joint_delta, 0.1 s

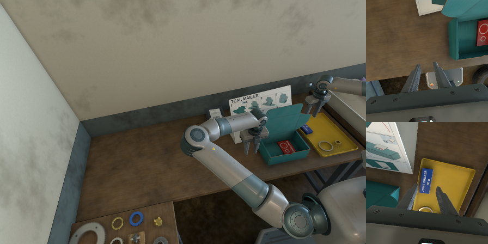R joints 104 40 -107 85 -79 83 -141, 681 -286 116, 0 0 -100, 8 -100 0, 57. L joints 119 43 -112 125 107 -77 76, 484 194 162, 0 0 -100, 0 -100 0, 39. Torso joints 597. Base. Camera -129 569 1101, 71 -4 -71, -17 -98 -11

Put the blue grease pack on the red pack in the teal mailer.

R487498497501492488503500 B500500500
